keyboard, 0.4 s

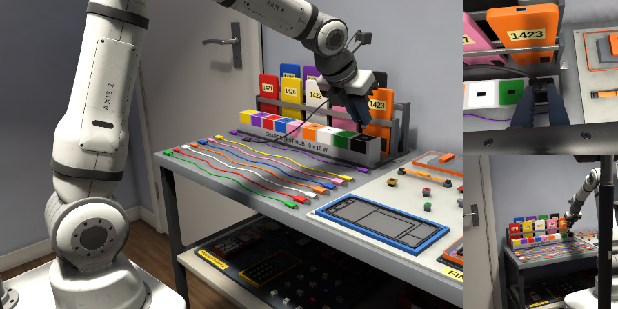R 263 260 916, 44 83 35, 64 -1 -77, 15. Base. Camera 1152, -2 34 94, 100 7 0

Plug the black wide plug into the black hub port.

> d1 f7 w1 i1 x15
